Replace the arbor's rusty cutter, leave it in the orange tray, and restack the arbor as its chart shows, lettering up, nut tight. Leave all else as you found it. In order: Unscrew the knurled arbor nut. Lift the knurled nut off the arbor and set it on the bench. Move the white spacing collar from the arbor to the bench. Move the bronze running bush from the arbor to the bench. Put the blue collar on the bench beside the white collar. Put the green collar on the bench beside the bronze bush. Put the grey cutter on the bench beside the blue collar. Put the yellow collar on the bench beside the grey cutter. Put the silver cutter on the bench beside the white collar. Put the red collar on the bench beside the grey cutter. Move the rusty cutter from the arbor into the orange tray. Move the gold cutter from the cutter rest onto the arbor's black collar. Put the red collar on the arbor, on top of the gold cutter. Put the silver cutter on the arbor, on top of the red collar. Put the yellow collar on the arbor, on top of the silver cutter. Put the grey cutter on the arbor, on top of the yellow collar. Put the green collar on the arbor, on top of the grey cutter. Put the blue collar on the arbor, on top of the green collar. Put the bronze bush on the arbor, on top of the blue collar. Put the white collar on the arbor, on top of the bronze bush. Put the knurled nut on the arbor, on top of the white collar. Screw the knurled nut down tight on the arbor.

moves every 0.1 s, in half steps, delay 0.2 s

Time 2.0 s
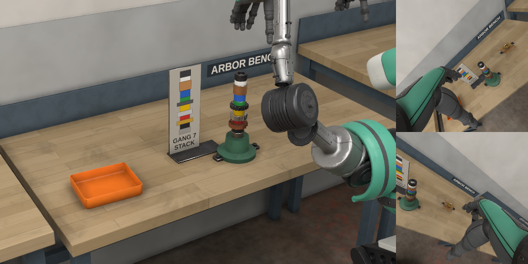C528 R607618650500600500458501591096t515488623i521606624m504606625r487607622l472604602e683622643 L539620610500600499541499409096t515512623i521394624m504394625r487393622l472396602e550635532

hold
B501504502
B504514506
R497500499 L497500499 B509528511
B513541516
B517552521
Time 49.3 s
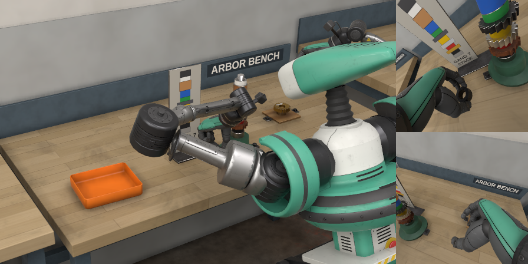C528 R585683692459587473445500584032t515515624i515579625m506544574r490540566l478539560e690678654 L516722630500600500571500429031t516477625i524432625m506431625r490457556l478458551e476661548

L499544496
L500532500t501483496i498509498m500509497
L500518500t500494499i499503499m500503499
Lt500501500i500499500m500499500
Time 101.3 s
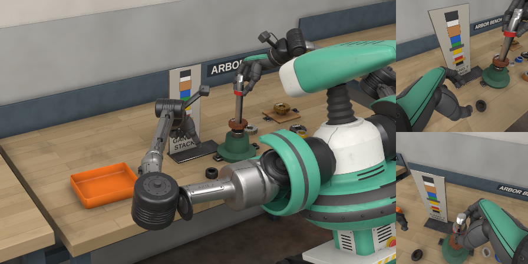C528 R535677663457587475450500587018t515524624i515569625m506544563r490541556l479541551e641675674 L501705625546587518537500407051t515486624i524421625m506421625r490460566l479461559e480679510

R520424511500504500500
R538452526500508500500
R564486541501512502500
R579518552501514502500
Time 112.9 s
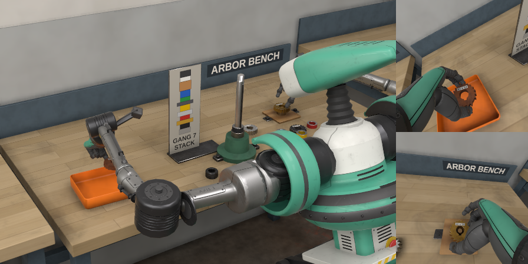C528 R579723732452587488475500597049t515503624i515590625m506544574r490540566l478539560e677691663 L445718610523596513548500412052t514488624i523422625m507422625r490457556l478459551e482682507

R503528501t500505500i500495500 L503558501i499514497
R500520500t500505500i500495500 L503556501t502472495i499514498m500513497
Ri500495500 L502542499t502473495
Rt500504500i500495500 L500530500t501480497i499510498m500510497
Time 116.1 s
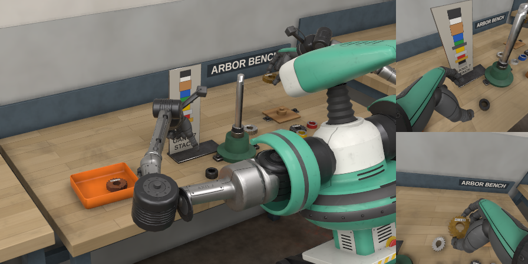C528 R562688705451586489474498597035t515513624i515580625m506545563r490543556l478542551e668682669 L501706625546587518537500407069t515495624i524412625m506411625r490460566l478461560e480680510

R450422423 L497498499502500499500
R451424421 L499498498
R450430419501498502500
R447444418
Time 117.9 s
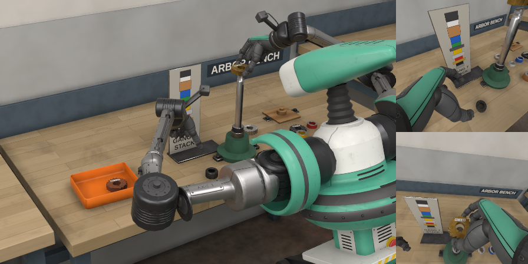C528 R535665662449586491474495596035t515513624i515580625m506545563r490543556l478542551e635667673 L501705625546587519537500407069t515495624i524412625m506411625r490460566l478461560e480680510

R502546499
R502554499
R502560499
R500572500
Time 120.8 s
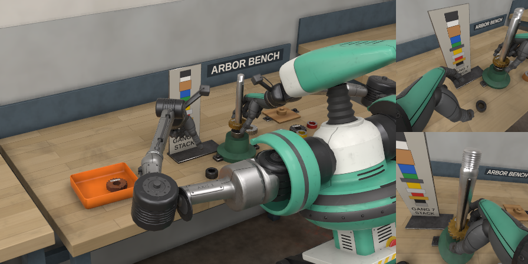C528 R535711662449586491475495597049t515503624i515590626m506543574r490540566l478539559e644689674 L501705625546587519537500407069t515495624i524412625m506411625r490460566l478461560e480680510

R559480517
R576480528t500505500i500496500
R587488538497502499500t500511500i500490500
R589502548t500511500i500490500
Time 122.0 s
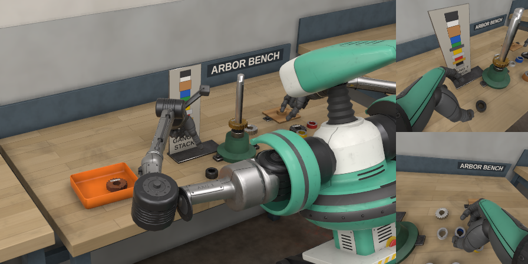C528 R579715691450586492481498598031t515515624i515578626m506543574r490540566l479539559e692683652 L501705625546587519537500407069t515495624i524412625m506411625r490460566l478461560e480680510

R583526568497506497500
R577528564497506499500
R570534556
R553536541499504498500
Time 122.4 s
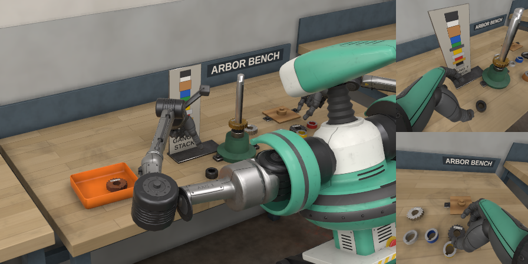C528 R596721705450587493485500599032t515514624i515579625m506544574r490540566l479539560e699680643 L501705625546587519537500407069t515495624i524412625m506411625r490460566l478461560e480680510

R535530527
R516520513
hold
R502502499
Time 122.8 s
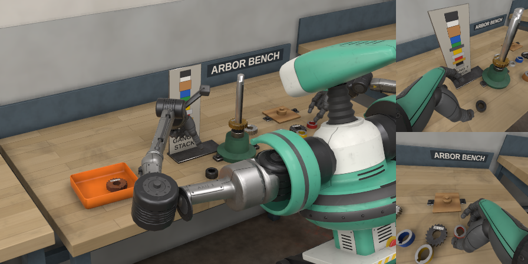C528 R604727711451587493487500599033t515514624i515579625m506544574r490540566l479539560e701679641 L501705625546587519537500407069t515495624i524412625m506411625r490460566l478461560e480680510

hold
hold
R500508500
R499518503t500503500i500497500
R499530503t500505500i500495500
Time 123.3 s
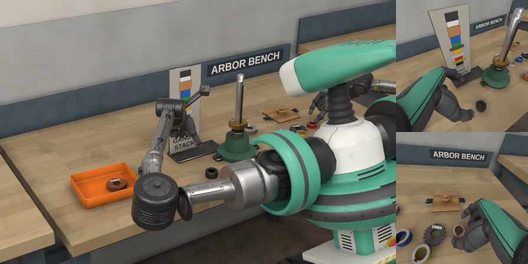C528 R604727711451587493487500599033t515514624i515579625m506544574r490540566l479539560e701679641 L501705625546587519537500407069t515495624i524412625m506411625r490460566l478461560e480680510

R499534503t500505500
R500530500t500505500i500495500
R500520500t500504500i500495500
R500510500t500504500i500495500
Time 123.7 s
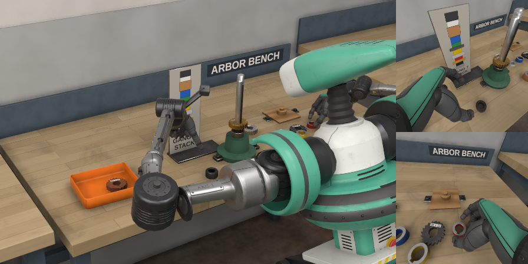C528 R604733711451587493487500599026t515518624i515575625m506544574r490540566l479539560e701680642 L501705625546587518537500407069t515495624i524412625m506411625r490460566l478461560e480680510

Rt500504500i500495500
Ri500495500
Rt500505500i500498500
Rt499505499i500496499
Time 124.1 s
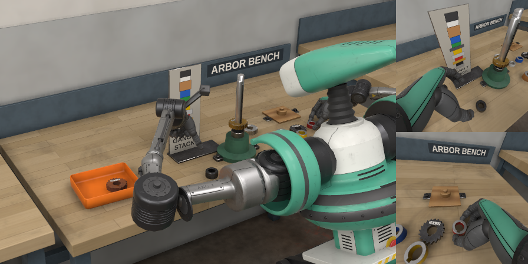C528 R604735711451587493487500599021t516521625i515570626m506544574r490540566l479539560e700680642 L501705625546587519537500407069t515495624i524412625m506411625r490460566l478461560e480680510

R500502500t500514497i501488497m500500497r500501498l500500498
R498500501t501522494i503479493r500500497l501500497
Rt501524494i503478493m500500497
R500498500t501524494i503477493m500500497r500500497l501501497
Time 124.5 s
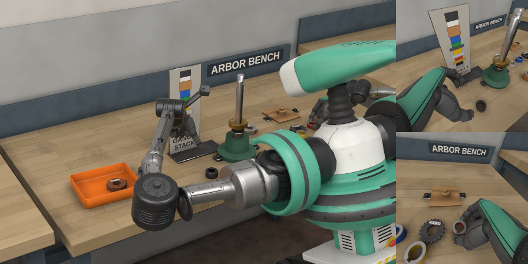C528 R604735711451587493487501599018t516522624i515568625m506544572r490540565l479539558e700680642 L501705625546587519537500407069t515495624i524412625m506411625r490460566l478461560e480680510

R500492500i503478493m500500497r500500497
R500480500t501520495i503481495m500500497l501500498
R499458498t500512497i502487497m500500497r500500497l500500498
R499436496t500510498i501489498m500500497l500500498
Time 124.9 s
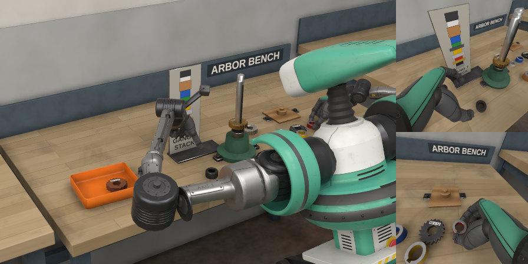C528 R604734711451587493487500599018t515523624i515568625m507544569r490540561l479540555e700680642 L501705625546587518537500407069t515495624i524412625m506411625r490460566l478461560e480680510

R487420488500496500500t500511498i501488497m500500497r500501497l500500498
R470414480500494500500t501514497i502486496m500500497r500501497l500501498
R452414467500492500500t501517496i503483495m500500497
R440418459500490500500t502519495i503482494m500501498r500501498
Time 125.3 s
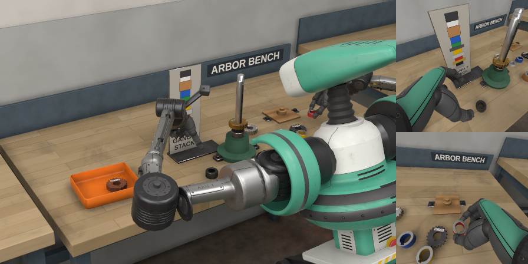C528 R601719709451587493485500599019t515522624i515568625m507544565r490541558l479540553e701679642 L501705625546587519537500407069t515495624i524412625m506411625r490460566l478461560e480680510

R435422455500488500500t502522494i503480493r500501499l500501499
R431422452500488500500t502524493i503478492m500501499
R431422452500488500500i504478493r499501499e456502552
R431422452500488500500r499501499e450496552
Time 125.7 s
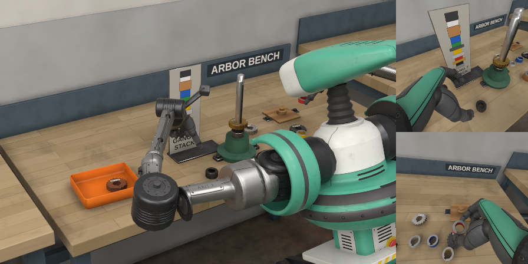C528 R589703701452587489478500598018t515523624i515567625m507545563r490542557l478541551e695681649 L501705625546587518537500407069t515495624i524412625m506411625r490460566l478461560e480680510

R431422452501488502500e441488552
R429424453498488501500
R431422452498488501500
R431424452500488500500
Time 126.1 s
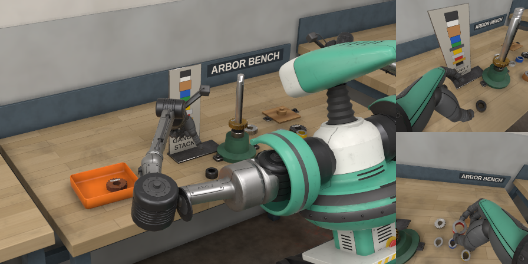C528 R575688691453587485470500595018t515523624i516568625m507545563r490542556l478542551e683680660 L501705625546587519537500407069t515495624i524412625m506411625r490460566l478461560e480680510

R431424452501490502500
R431422452501490502500
R431426452500488500500
R429432451500488500500e416456521
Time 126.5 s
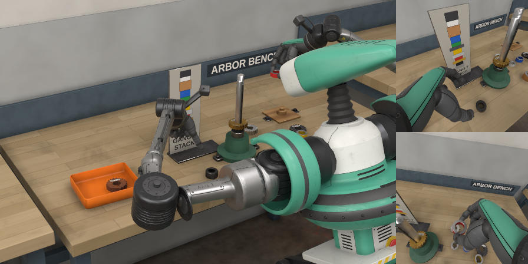C528 R561672681454587482463500593018t515523624i516568625m507545563r490542556l478542551e666675669 L501705625546587518537500407069t515495624i524412625m506411625r490460566l478461560e480680510

R423448449500488500500t504523494r500501500
R422466445501490502500
R425484448501492502500
R434498453500494500500
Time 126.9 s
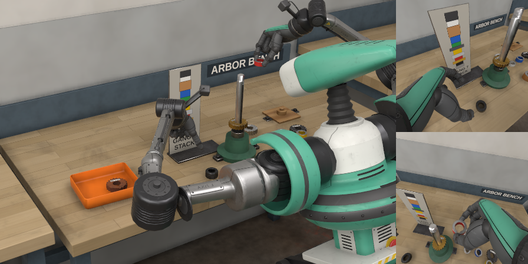C528 R546662671456587478455500590018t516523624i516568625m507545563r490543556l478542551e649667672 L501705625546587518537500407069t515495624i524412625m506411625r490460566l478461560e480680510

R449508464500496500500
R470516480499496503500
R490518491499498503500
hold
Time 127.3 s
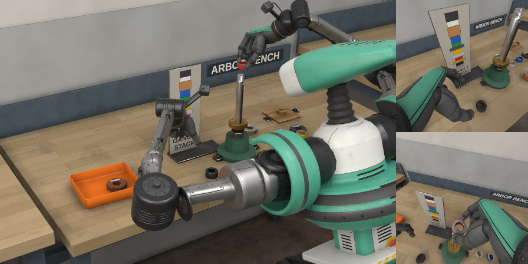C528 R535663663457587476452500588018t516523624i516568625m507545563r490543556l478542551e639665672 L501705625546587519537500407069t515495624i524412625m506411625r490460566l478461560e480680510

R502502499
hold
hold
R501510502494500496500
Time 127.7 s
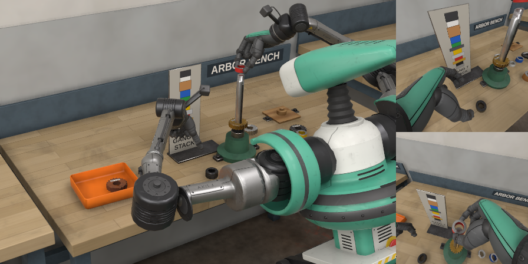C528 R535664663456587476452500588018t516523624i516568625m507545563r490543556l478542551e640666672 L501705625546587519537500407069t515495624i524412625m506411625r490460566l478461560e480680510

R500522504491500493500
R500536504491500495500
R501544502
R502550499t501519495i502481494
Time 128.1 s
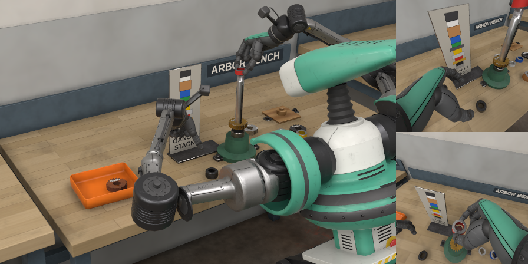C528 R535668663459587472452506588018t516523624i516568625m507545563r490543556l478542551e640668673 L501705625546587519537500407069t515495624i524412625m506411625r490460566l478461560e480680510

R501554497t501512497i501488497r500500499
R500566500t500510498i501490498
R501580502
R502588499
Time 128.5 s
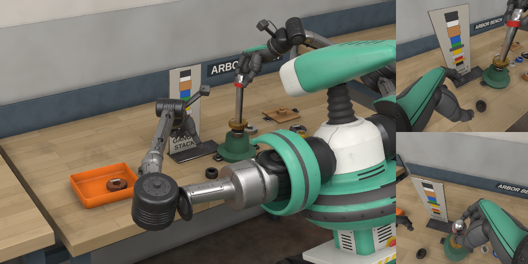C528 R535680663459587472452506588019t516522624i515568625m507545563r490543556l478542551e643673674 L501705625546587519537500407069t515495624i524412625m506411625r490460566l478461560e480680510

R502590499
R502586499e521530498
R502578499
R502556499t501513497i501489497
